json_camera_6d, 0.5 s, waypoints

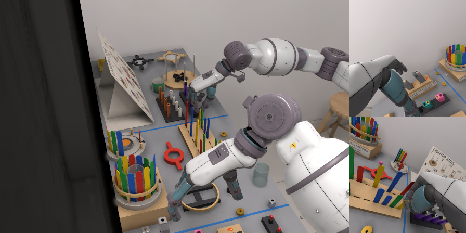R 98 -32 1491, -7 80 60, -99 -1 -11, 0, tips 21 49 153, 25 67 155, 9 55 91. L 68 182 823, 1 79 61, 96 -17 21, 119, tips 22 14 152, 30 -130 154, 6 -130 154. Base. Camera 975, -1 -79 -61
{"right": {"position": [0.098, -0.032, 1.491], "rotation": [0.077, 0.600, -0.796, -0.994, -0.013, -0.106], "gripper": 0.000, "thumb": [0.021, 0.049, 0.153], "index": [0.025, 0.067, 0.155], "middle": [0.009, 0.055, 0.091]}, "left": {"position": [0.068, 0.182, 0.823], "rotation": [-0.274, -0.583, 0.765, 0.962, -0.171, 0.214], "gripper": 0.119, "thumb": [0.022, 0.014, 0.152], "index": [0.030, -0.130, 0.154], "middle": [0.006, -0.130, 0.154]}, "base": [0.000, 0.000, 0.000]}

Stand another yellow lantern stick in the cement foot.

{"right": {"position": [0.097, -0.096, 1.442], "rotation": [0.077, 0.600, -0.796, -0.994, -0.012, -0.106], "gripper": 0.000, "thumb": [0.022, 0.060, 0.149], "index": [0.026, 0.056, 0.151], "middle": [0.009, 0.054, 0.084]}, "left": {"position": [0.068, 0.182, 0.823], "rotation": [-0.274, -0.583, 0.765, 0.962, -0.171, 0.214], "gripper": 0.119, "thumb": [0.022, 0.014, 0.152], "index": [0.030, -0.130, 0.154], "middle": [0.006, -0.130, 0.154]}, "base": [0.000, 0.000, 0.000]}
